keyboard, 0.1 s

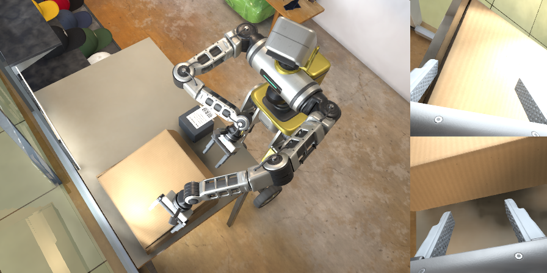R 96 1292 598, -51 76 -40, -61 0 79, 70. L -88 1294 349, -51 84 -19, -72 -29 63, 106. Base. Camera 1403, 5 88 47, 100 -5 0

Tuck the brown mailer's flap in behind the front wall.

R> f4 j1 L> f1 x1
